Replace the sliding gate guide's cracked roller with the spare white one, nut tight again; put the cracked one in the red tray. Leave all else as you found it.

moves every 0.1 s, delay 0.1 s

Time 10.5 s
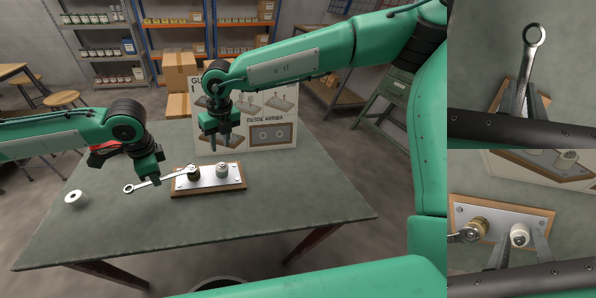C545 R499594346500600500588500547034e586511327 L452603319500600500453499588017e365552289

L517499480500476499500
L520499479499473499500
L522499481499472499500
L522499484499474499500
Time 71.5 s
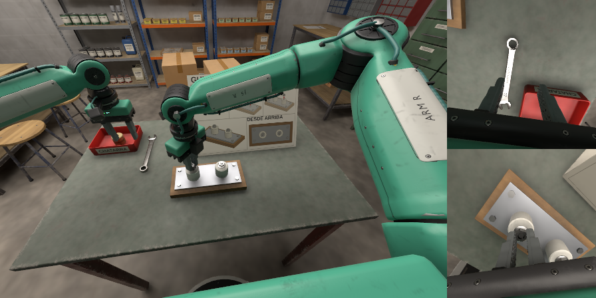C545 R477603333501600500561500579016e566522335 L418592355500600500401500487052e360547283

R498500501500553500500
R498500501500554500500
R498500501501554500500
R499500501501554500500
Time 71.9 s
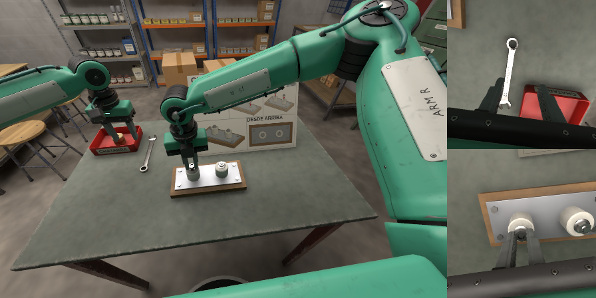C545 R477603333501600499599499512016e564516333 L418592355500600500401500487052e360547284

R499500501501554500500e491482490
R499500501500553500500
R499500501500553500500
R500500501501550500500
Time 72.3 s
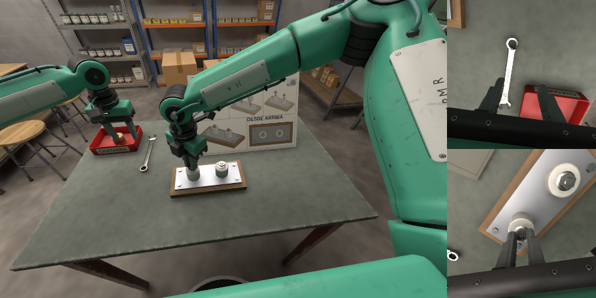C545 R477603333500600499571499430016e560506327 L418592355500600500401500487052e360547283

R500500500501532500500
hold
hold
hold
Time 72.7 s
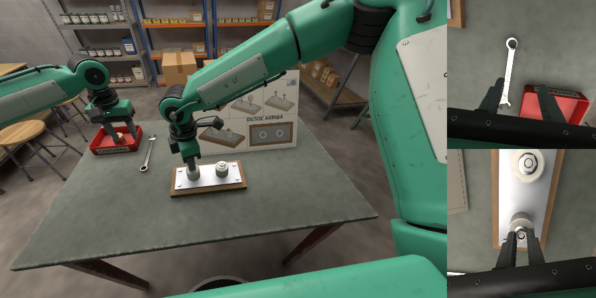C545 R477603333500600500540500408016e558503325 L418592355500600500401500487052e360547283

R501499499500500500500
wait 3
R501499499500500500511
hold
R501500500
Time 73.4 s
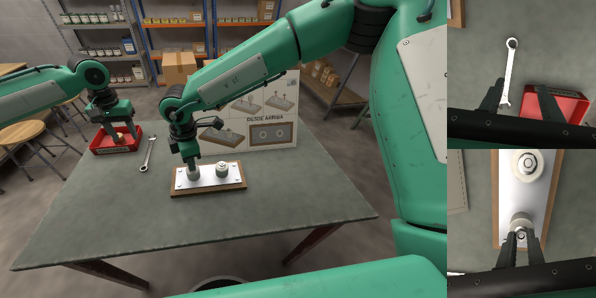C545 R477603333500600500539500408022e558503325 L418592354500600500401500487052e360547283

hold
R501500499500491501500
R501499499500471501500
R502499499501454500500
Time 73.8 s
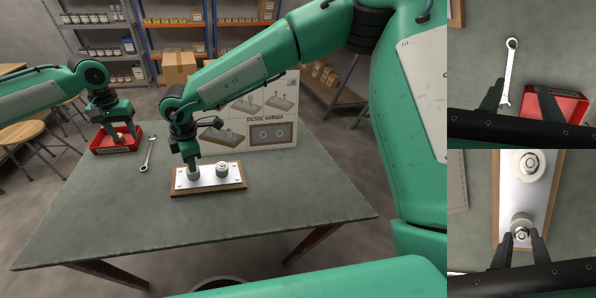C545 R477603333500600500549500413027e560505327 L418592354500600500401500487052e360547283

R502499500501448500500
R501499499500446500500
R501499499500446500500
R501500499501446500500
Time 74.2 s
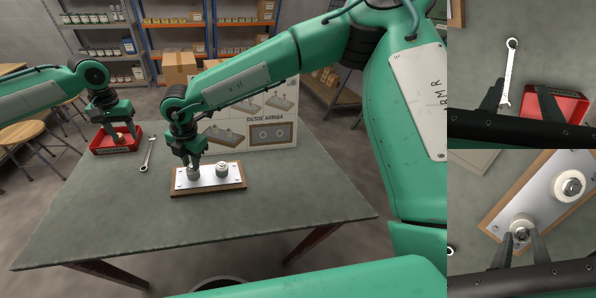C545 R477603333500600500593500463027e563511330 L418592354500600500401500487052e360547283

R501500500501446501500e505516507
R502499500500446501500
R502499499500447500500
R501499499501446500500
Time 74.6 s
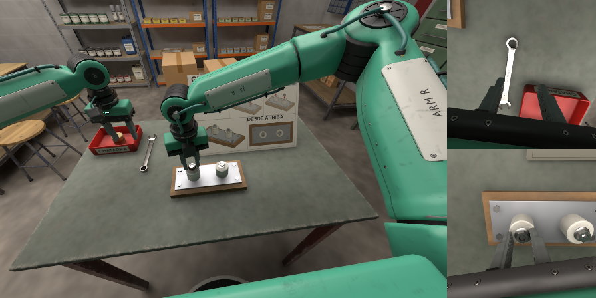C545 R477603333500600500586500550027e566520334 L418592354500600500401500487052e360547283

R501499499501446500500
R501499499500446500500e503514505
R501500499500447500500
R501500499500446500500
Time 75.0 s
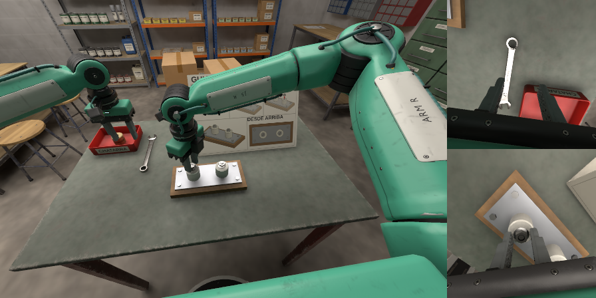C545 R477603333500600500533500594027e567525336 L418592354500600500401500487052e360547283

R501500499500446501500
R501499500500447501500e502510503
R501499499501446500500
R501499499501446500500
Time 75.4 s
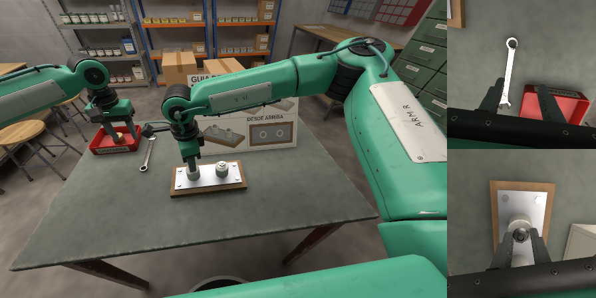C545 R477603333500600500455500589027e568530337 L418592354500600500401500487052e360547283

R502500499500446500500
R502499500500447500500
R502499499500446500500e500509502
R501499499501446500500
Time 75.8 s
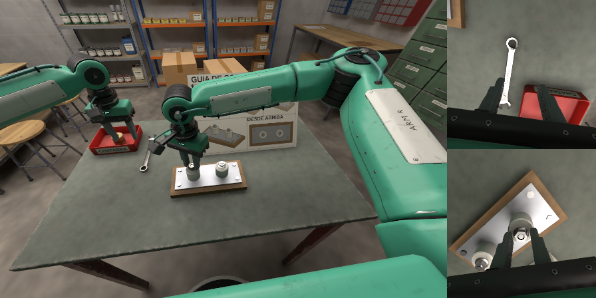C545 R477603333500600500404500529027e569535339 L418592354500600500401500487052e360547283

R501499499501446500500
R501500499500447500500
R501499499500447500500e501509502
R501499499500454500500
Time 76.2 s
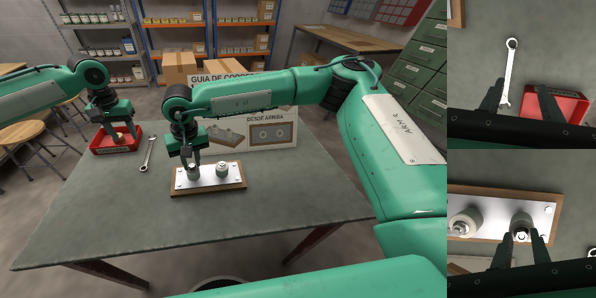C545 R477603333500600500413500451027e569539339 L418592354500600500401500487052e360547283

R501499499500475500500
R501500499500493500500
hold
hold
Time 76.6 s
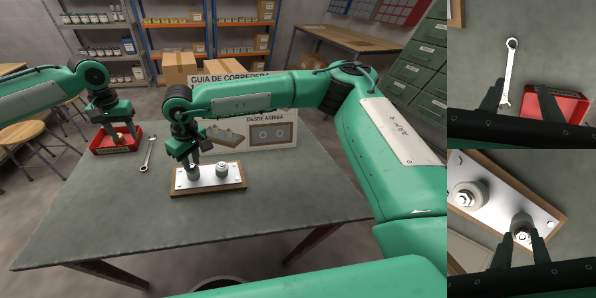C545 R477603333500600500440500420027e569541340 L418592354500600500401500487052e360547283

hold
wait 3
R500499499500500500473
hold
R501499499
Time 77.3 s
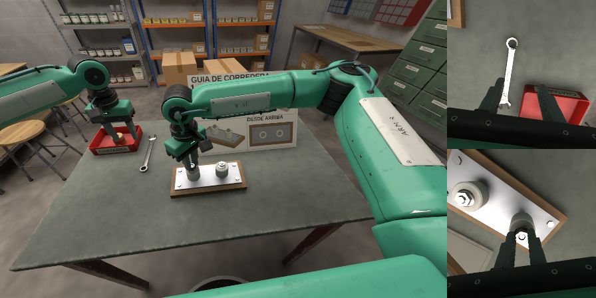C545 R476603333501600500440500420017e569541340 L418592354500600500401500487052e360547283

hold
R502499499500508500500
R501499499500529500500
R501499499500546500500e498491498
